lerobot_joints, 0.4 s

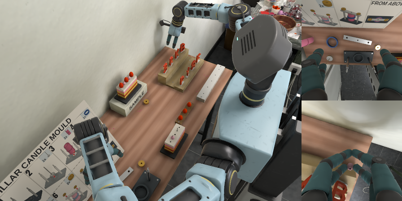R joints 100 68 -115 65 104 -67 70, 530 -530 82, 18 4 -98, 22 -97 0, 0, tips 19 -5 131, 19 7 131, -19 10 131, -19 -18 131. L joints -21 121 25 119 -64 77 -55, 401 298 205, 0 0 -100, -6 -100 0, 112, tips 19 66 131, 19 -66 131, -19 -66 131, -19 66 131. Torso joints 683. Base. Camera 86 518 974, 31 -55 -78, -89 -46 -3
{"right_j1.pos": 100.2, "right_j2.pos": 68.4, "right_j3.pos": -115.5, "right_j4.pos": 64.7, "right_j5.pos": 104.1, "right_j6.pos": -67.0, "right_j7.pos": 70.3, "right_grip.pos": 0, "right_thumb_x.pos": 18.6, "right_thumb_y.pos": -5.5, "right_thumb_z.pos": 130.7, "right_index_x.pos": 18.6, "right_index_y.pos": 7.0, "right_index_z.pos": 130.9, "right_middle_x.pos": -18.6, "right_middle_y.pos": 10.1, "right_middle_z.pos": 130.8, "right_ring_x.pos": -18.6, "right_ring_y.pos": -17.6, "right_ring_z.pos": 131.0, "left_j1.pos": -21.1, "left_j2.pos": 121.3, "left_j3.pos": 24.5, "left_j4.pos": 119.2, "left_j5.pos": -64.2, "left_j6.pos": 76.5, "left_j7.pos": -55.2, "left_grip.pos": 100, "left_thumb_x.pos": 18.6, "left_thumb_y.pos": 65.8, "left_thumb_z.pos": 131.0, "left_index_x.pos": 18.6, "left_index_y.pos": -65.6, "left_index_z.pos": 131.0, "left_middle_x.pos": -18.6, "left_middle_y.pos": -65.8, "left_middle_z.pos": 131.0, "left_ring_x.pos": -18.6, "left_ring_y.pos": 66.0, "left_ring_z.pos": 131.0, "t1.pos": 683.4, "forward.pos": 0.0, "left.pos": 0.0, "turn_left.pos": 0.0}

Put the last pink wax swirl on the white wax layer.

{"right_j1.pos": 110.5, "right_j2.pos": 71.2, "right_j3.pos": -113.0, "right_j4.pos": 69.8, "right_j5.pos": 103.7, "right_j6.pos": -80.1, "right_j7.pos": 53.5, "right_grip.pos": 0, "right_thumb_x.pos": 18.6, "right_thumb_y.pos": -3.5, "right_thumb_z.pos": 129.7, "right_index_x.pos": 18.6, "right_index_y.pos": 2.4, "right_index_z.pos": 128.8, "right_middle_x.pos": -18.6, "right_middle_y.pos": 6.0, "right_middle_z.pos": 129.3, "right_ring_x.pos": -18.6, "right_ring_y.pos": -12.0, "right_ring_z.pos": 129.3, "left_j1.pos": -20.9, "left_j2.pos": 121.3, "left_j3.pos": 24.6, "left_j4.pos": 119.1, "left_j5.pos": -64.1, "left_j6.pos": 76.7, "left_j7.pos": -55.3, "left_grip.pos": 100, "left_thumb_x.pos": 18.6, "left_thumb_y.pos": 65.8, "left_thumb_z.pos": 130.9, "left_index_x.pos": 18.6, "left_index_y.pos": -66.3, "left_index_z.pos": 131.0, "left_middle_x.pos": -18.6, "left_middle_y.pos": -66.6, "left_middle_z.pos": 130.9, "left_ring_x.pos": -18.6, "left_ring_y.pos": 66.1, "left_ring_z.pos": 130.9, "t1.pos": 682.2, "forward.pos": 0.0, "left.pos": -0.3, "turn_left.pos": 0.0}
